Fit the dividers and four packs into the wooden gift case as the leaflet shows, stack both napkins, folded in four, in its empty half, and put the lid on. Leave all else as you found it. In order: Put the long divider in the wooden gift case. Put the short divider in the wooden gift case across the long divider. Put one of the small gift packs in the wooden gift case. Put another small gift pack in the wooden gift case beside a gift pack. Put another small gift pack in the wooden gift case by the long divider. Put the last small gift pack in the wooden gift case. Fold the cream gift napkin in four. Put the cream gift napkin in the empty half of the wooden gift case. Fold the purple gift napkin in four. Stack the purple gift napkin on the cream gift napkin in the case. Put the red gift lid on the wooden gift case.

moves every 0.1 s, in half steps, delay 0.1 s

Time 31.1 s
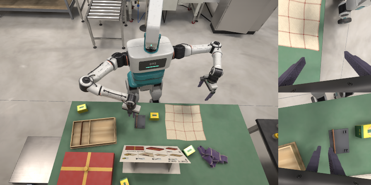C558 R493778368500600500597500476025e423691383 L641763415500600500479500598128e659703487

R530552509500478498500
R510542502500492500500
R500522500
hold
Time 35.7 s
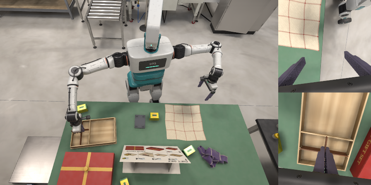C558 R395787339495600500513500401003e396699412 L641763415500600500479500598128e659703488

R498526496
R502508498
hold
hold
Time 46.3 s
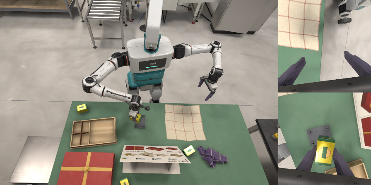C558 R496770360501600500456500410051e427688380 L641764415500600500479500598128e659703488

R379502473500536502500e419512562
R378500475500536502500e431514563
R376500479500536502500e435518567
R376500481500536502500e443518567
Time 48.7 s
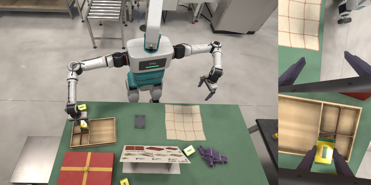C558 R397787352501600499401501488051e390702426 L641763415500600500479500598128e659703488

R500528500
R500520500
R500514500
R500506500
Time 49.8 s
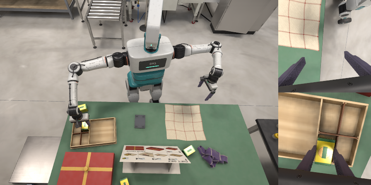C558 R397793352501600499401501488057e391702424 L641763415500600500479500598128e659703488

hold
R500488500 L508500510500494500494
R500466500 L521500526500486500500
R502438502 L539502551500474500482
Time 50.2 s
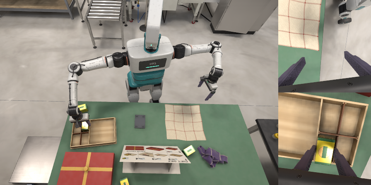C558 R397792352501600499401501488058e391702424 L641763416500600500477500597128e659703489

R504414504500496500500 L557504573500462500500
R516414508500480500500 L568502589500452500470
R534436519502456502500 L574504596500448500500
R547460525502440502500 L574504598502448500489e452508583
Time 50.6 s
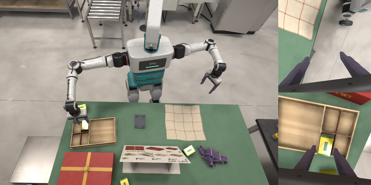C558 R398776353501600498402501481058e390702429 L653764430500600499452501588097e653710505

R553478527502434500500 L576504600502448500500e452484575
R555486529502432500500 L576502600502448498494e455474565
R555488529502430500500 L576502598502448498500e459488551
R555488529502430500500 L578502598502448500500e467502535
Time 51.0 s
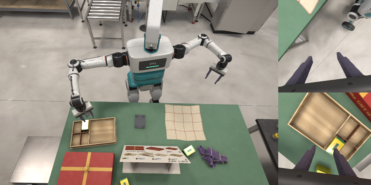C558 R410769359501600499422500437058e389702432 L670765452500600499421500561080e642709522

R555488527500432498500 L578504598500448500500e473506525
R555488529500432498500 L576504598502448498500e480500520
R553488529502432500500 L576502598502448498500e488498512
R553488527502434500500 L574504594502450498497e494498506
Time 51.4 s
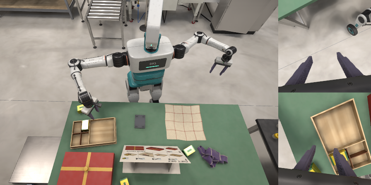C558 R422767365501600500465500406058e389702433 L687765474499600499403499525080e636709528

R551488525500438500500 L570504587500452498500e504494498
R542490521500448500500 L559502573502460498497e504496496
R530494515500464500500 L543502553502472498500
R516498508502480500500 L525500529502484498500
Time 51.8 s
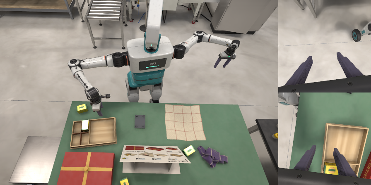C558 R433764371500600500512500401058e389702431 L701766494499600499401499489077e636708528

R506500504
L502500500
R500500500500500498500
hold
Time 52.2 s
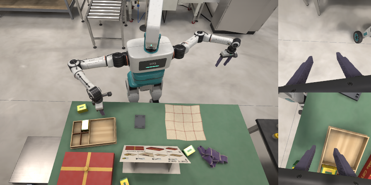C558 R435764372500600501521501402058e389702431 L705766498500600500402500482077e636708528

hold
hold
B500500498
B500500493
B500500485
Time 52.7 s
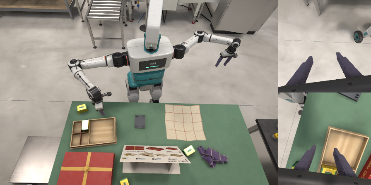C558 R435764372500600500521500402058e389702431 L705766497500600500402500483077e637708528

B500500477
L500500498 B500500470
B500500463
R498500502 L500500498 B500500456
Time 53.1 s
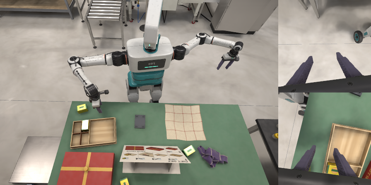C558 R428764378500600500514500401058e387702440 L706766485500600500401500489077e640708520

L500500498 B500500450
L500500498 B500500444
B500500439
B500500434
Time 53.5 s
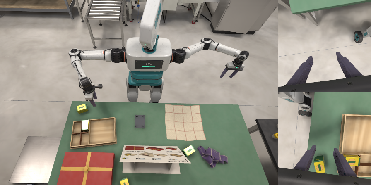C558 R415764393500600500499500400058e383702461 L706766456500600500400500504077e646708501

B500500429
L500498498 B500500426
B500500423
B500500421
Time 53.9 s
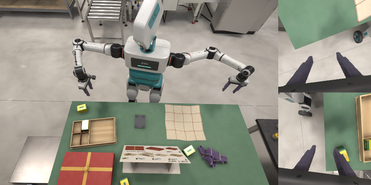C558 R401764418501600500477500403058e384702491 L698766417500600500403500526077e650708473

R500500502 B500500419
B500500419
B500500419
B500500419
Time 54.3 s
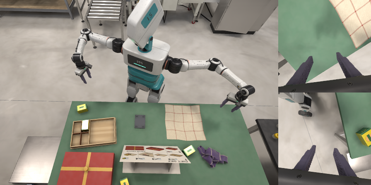C558 R391764450501600500454500411058e394702525 L679766375500600500413500549077e646708441

B500500420
B500500423
B500500426
B500500430
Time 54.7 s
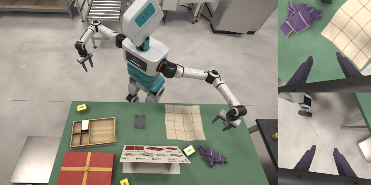C558 R390764482501600500434500425058e411702555 L650766339500600500427500569077e635708412

B500500434
B500500439
B500500444
R498500498 L502500500 B500500450
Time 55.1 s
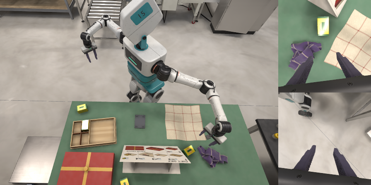C558 R395764509501600500420500440058e430702576 L620766315500600500443500582077e620708390

B500500457
B500500464
L502502502 B500500470
B500500477
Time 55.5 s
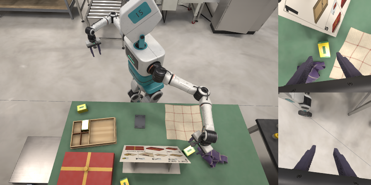C558 R401764526501600500412500452058e445702587 L598766303500600500455500589077e608708377

B500500485
R500500498 L502500500 B500500493
hold
hold
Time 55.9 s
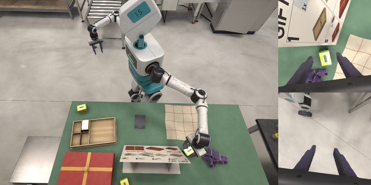C558 R404764532500600500410500457058e451702591 L590766300500600500460500591077e603708373

hold
hold
L512510504500498500500
L526522511500496500500
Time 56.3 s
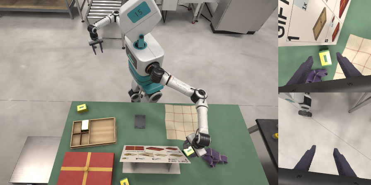C558 R404764532501600500410500456058e450702591 L590766300500600500459500591077e603708373

L542534517500492500500
L550546519500490500500
L538558515e506524518
L520562506500496500500e500528508
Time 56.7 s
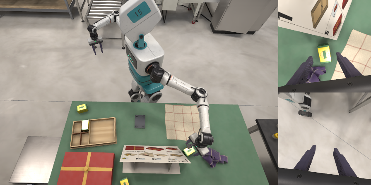C558 R404764532501600500410500456058e450702591 L599774303500600500455500589077e605709378

L506550502
L502532500
L500516500
hold
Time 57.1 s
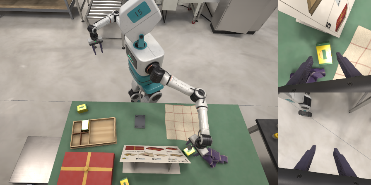C558 R404764532501600500410500456058e450702591 L601784304500600500453500588077e605714379

hold
hold
L500516500
L500534500
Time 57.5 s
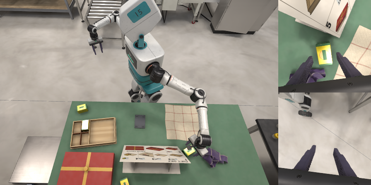C558 R404764532501600500410500456058e450702591 L601785304500600500453500588077e605714379

L498540498
L498536500
L500526500
L502516500e498514502
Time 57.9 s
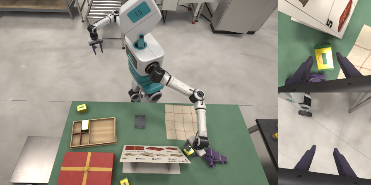C558 R404764532501600500410500456058e450702591 L601794304500600500453500588077e605716378

hold
hold
hold
L498500500500500500467
hold
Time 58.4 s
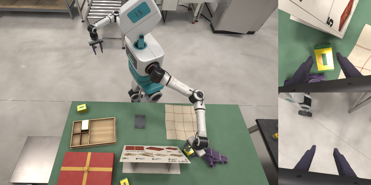C558 R404764532501600500410500456058e450702591 L601795304500600500453500588077e604718378

L500500500
hold
hold
hold
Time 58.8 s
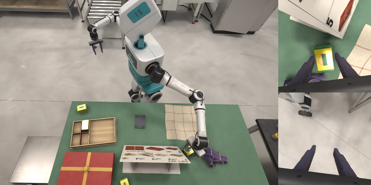C558 R404764532501600500410500456058e450702591 L601795304500600500453500588056e604718378

hold
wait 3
L500478500
L500450500
L500422500
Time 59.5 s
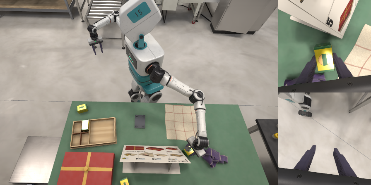C558 R404764532501600500410500456058e450702591 L601793304500600500453500588051e605717378

L496404502e506472504
L480402516500508500500
L459416533500516500500
L433450553502524500500
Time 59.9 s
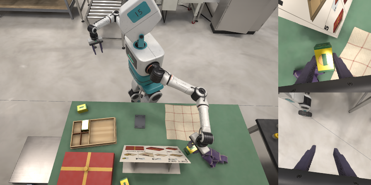C558 R404764532500600500410500456058e450702591 L599774305500600499455501589051e606711380

L409482566502532500500e511504530
L393498560502538502500e506512518
L385500548502540502500e500494498
L377500531502542502500e491474470
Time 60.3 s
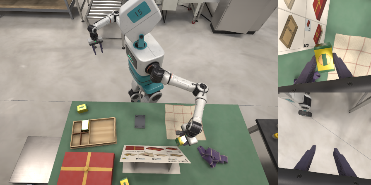C558 R404764532501600500410500456058e450702591 L581767317501600499477501597051e609710387

L374500519502542502500e479478446
L372502505502540502500e467494429
L372500495502540502500e456498417
L374500487500540502500e446492413
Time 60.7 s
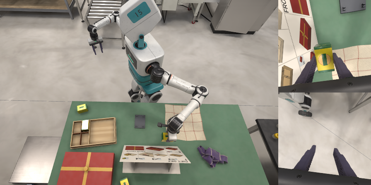C558 R404764532501600500410500456058e450702591 L554767322501600500508500600051e605706376

L376500485500540502500e438492415
L376498485500540502500e424494414
L376498487500540500500
L374498491498540502500
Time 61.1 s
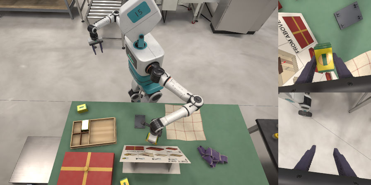C558 R404764532500600500410500456058e450702591 L526767319501600500538499592051e590704356

L374498499498540502500
L378498511500540502500
L380498522500540502500
L389498534500538502500
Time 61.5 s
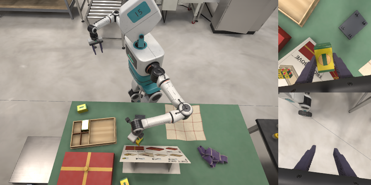C558 R404764532501600500410500456058e450702591 L498766319501600500565499576051e569701342

L401498542500534500500
L427498537498526500500
L454500523498516502500
L478500512500508502500
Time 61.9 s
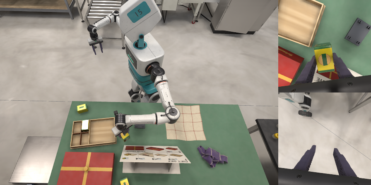C558 R404764532501600500410500456058e450702591 L477766327501600499582499557051e551700336

hold
hold
hold
hold
B500500499
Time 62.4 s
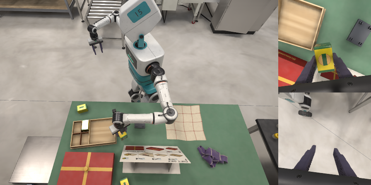C558 R404764532501600500410500456058e450702591 L474766329500600499584500554051e549700335

B504500492
B511500478
L496500500 B520499463
R498502502 B526499450
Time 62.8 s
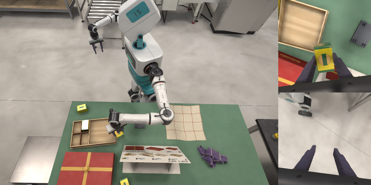C558 R404764536500600500408500461058e452702592 L465766330500600499586500551051e543700334

B531498440
L498500502 B534498433
B535498431
L498500500 B534498433
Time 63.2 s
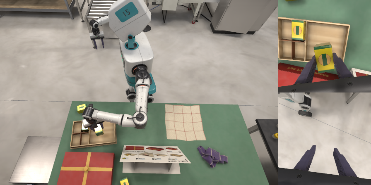C558 R405764552500600500402500479058e462702598 L425766338500600500594500533051e505700327

B531498439
B527499448
B521499459
B513499473
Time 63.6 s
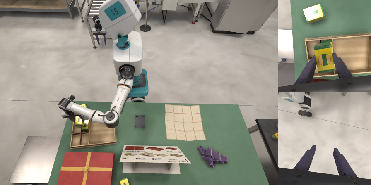C558 R409764567500600499400500496058e474702602 L390766353501600499599500516051e464700328

L504498498 B505500488
R500498498 L506498498
hold
hold
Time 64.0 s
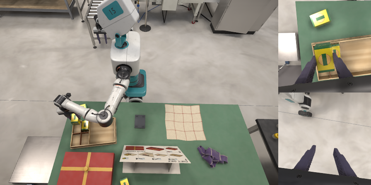C558 R410764570500600499400500500058e477702602 L385766356500600499599500513051e455700330

R500502502
hold
hold
hold
L488506488
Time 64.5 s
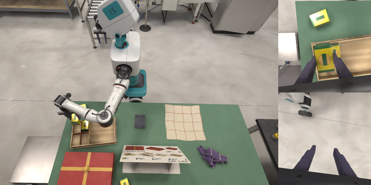C558 R410764570500600500400500500058e477702602 L385766356500600499599500513051e455700330

L476518476
L473536471500502500500
L475548473
L484548484
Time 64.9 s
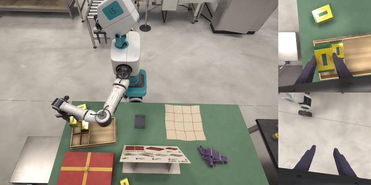C558 R410764570500600500400500500058e477702602 L381770352501600500599499512051e452701331

L494536494500500502500
L500520500
hold
hold
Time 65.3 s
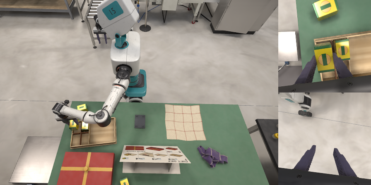C558 R410764570500600500400500500058e477702602 L379779350500600500599500512051e451703331

hold
L500516500
L500534498
L500546498
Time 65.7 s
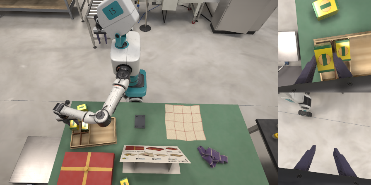C558 R410764570500600500400500500058e477702602 L379781350500600500599500512051e451703331

L500550500
L500542500500500500500
L500530500
L500520500
